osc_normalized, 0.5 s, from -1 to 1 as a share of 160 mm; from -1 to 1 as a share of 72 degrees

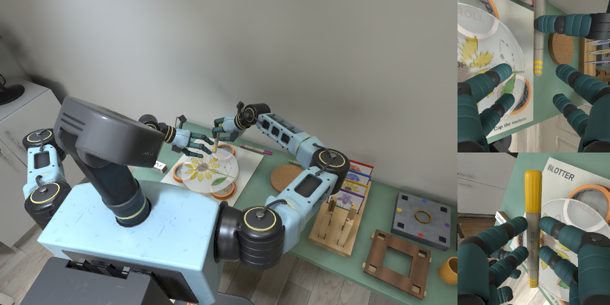R 576 -9 180, 23 71 -67, 22 -71 -67, 10, tips 19 -13 131, 19 13 131, -19 13 131, -19 -14 131. L 495 29 171, 23 -71 -67, -23 -70 67, 44, tips 19 30 131, 19 -30 131, -19 -30 131, -19 30 131. Base. Camera -179 -281 923, 65 21 -73, 20 -97 -10

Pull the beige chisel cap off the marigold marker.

[-0.001, 0.001, 0.004, 0.005, -0.006, 0.000, 1.00, 0.000, 0.000, 0.000, 0.000, 0.000, 0.000, 0.000, 0.000, 0.000, 0.000, 0.000, 0.000, 0.000, 0.000, 0.000, 0.000, 0.000, 0.000, 0.22, 0.000, 0.000, 0.000, 0.000, 0.000, 0.000, 0.000, 0.000, 0.000, 0.000, 0.000, 0.000, 0.000, 0.000, 0.000]
